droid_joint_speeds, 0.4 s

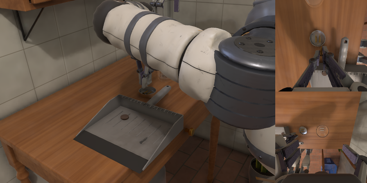R joints 151 42 57 79 -61 -93 29, 470 -291 258, 0 0 -100, 0 -100 0, 120. L joints 118 -8 76 65 101 74 -18, 452 -108 80, 8 -8 -99, -100 0 -8, 7. Torso joints 391. Camera -41 544 479, 55 -69 -47, -80 -60 -6

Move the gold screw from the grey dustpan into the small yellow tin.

[0.00, 0.00, 0.00, 0.00, 0.00, 0.00, 0.00, 0.00, -0.15, -0.36, -0.01, -0.62, -0.02, -0.01, -0.23, 0.94, 0.000]
